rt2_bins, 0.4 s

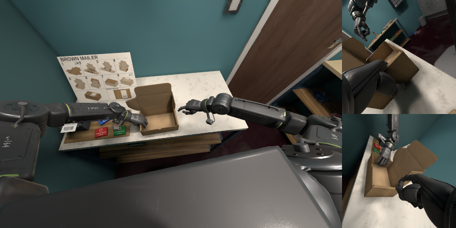R 412 -167 128, 10 14 -99, 62 76 17, 0, tips 28 66 79, 24 92 102, 5 34 54, -8 31 49, -18 32 46. L 439 106 14, -2 -9 -100, 17 98 -9, 3, tips 15 -33 103, 20 -49 105, 4 -48 104, -10 -46 101, -23 -46 91. Base. Camera 116 -14 669, 50 -10 -86, -19 -98 0

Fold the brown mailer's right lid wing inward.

0 146 168 128 118 135 104 255 128 128 128 128 128 128 128 128 128 128 128 128 128 128 128 128 128 128 128 128 128 255 128 128 128 128 128 128 128 128 128 128 128 128 128 128 128 128 128 128
